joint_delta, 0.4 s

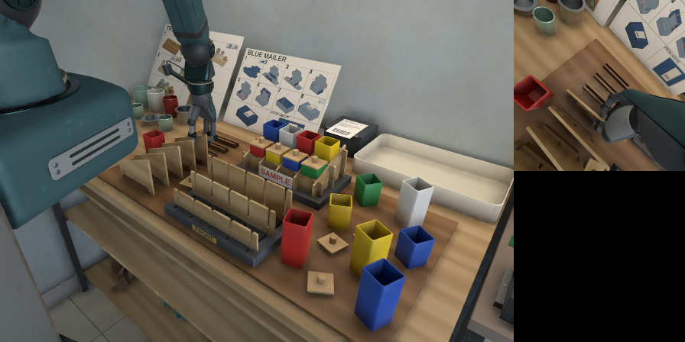R joints -8 63 88 29 26, 552 99 77, -57 19 -80, 76 -25 -60, 0, tips 18 56 117, 23 68 101, 3 71 106. Torso joints 748. Base. Camera -184 -377 498, 80 32 -51, 37 -93 0

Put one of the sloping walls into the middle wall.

R500464519517505500t501509494i500500500m500499500
